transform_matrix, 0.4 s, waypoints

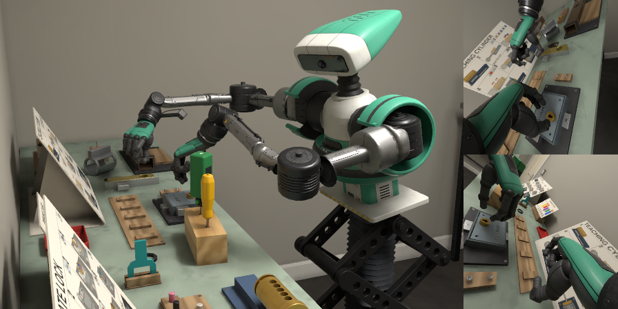R 587 -311 107, 22 20 -95, 50 81 29, 30, tips 16 16 107, 16 78 108, 6 44 74, -10 41 66, -22 39 59. L 478 -156 91, 4 -1 -100, -71 71 -3, 29, tips 15 -24 125, 23 -68 125, 6 -69 125, -10 -40 66, -21 -39 60. Base. Camera 922 1314 577, -35 -90 -26, -93 37 -1
right matrix: -0.835 0.504 0.221 0.587 0.545 0.813 0.204 -0.311 -0.077 0.291 -0.954 0.107; gripper: 0.030; thumb: 0.016 0.016 0.107; index: 0.016 0.078 0.108; middle: 0.006 0.044 0.074; ring: -0.010 0.041 0.066; little: -0.022 0.039 0.059
left matrix: -0.707 -0.707 0.036 0.478 -0.707 0.707 -0.012 -0.156 -0.017 -0.034 -0.999 0.091; gripper: 0.029; thumb: 0.015 -0.024 0.125; index: 0.023 -0.068 0.125; middle: 0.006 -0.069 0.125; ring: -0.010 -0.040 0.066; little: -0.021 -0.039 0.060
base: 0.000 0.000 0.000

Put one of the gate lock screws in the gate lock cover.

right matrix: -0.774 0.623 0.112 0.539 0.631 0.772 0.069 -0.303 -0.044 0.125 -0.991 0.094; gripper: 0.011; thumb: 0.017 0.029 0.107; index: 0.017 0.066 0.108; ring: -0.010 0.040 0.065; little: -0.021 0.039 0.059
left matrix: -0.774 -0.632 0.037 0.505 -0.633 0.774 -0.025 -0.135 -0.013 -0.042 -0.999 0.133; middle: 0.006 -0.070 0.125
